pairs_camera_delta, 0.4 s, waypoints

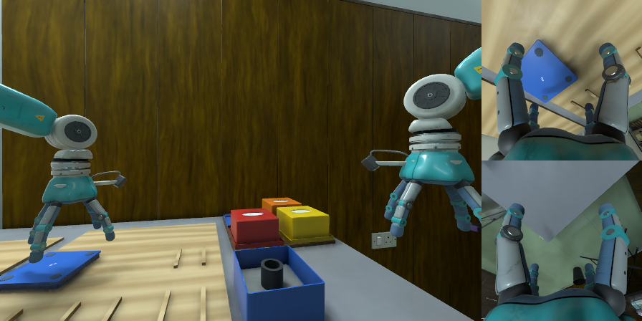R 323 112 312, -1 100 1, 98 1 20, 126, tips 0 -73 123, 72 0 123, 0 72 124, -73 0 123. L -345 157 381, 1 100 1, 100 -1 8, 126, tips 0 73 123, 73 0 123, 0 -73 123, -73 0 123. Base. Head 0 0. Camera 244, 0 -100 0

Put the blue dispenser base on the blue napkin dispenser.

R: position x=+0 y=+0 z=+0 thumb thumb_x=+0 thumb_y=+1 thumb_z=+0 index index_x=+0 index_y=+0 index_z=+0 middle middle_x=+0 middle_y=+0 middle_z=+0 ring ring_x=+0 ring_y=+0 ring_z=+0 | L: position x=-50 y=+34 z=+8 rotation rx=-0.1 ry=+1.2 rz=+0.4 grip=-1 thumb thumb_x=+0 thumb_y=+0 thumb_z=+0 index index_x=+0 index_y=+0 index_z=+0 middle middle_x=+0 middle_y=+0 middle_z=+0 ring ring_x=+0 ring_y=+0 ring_z=+1 | base forward=+0 left=+0 turn_left=+0.0
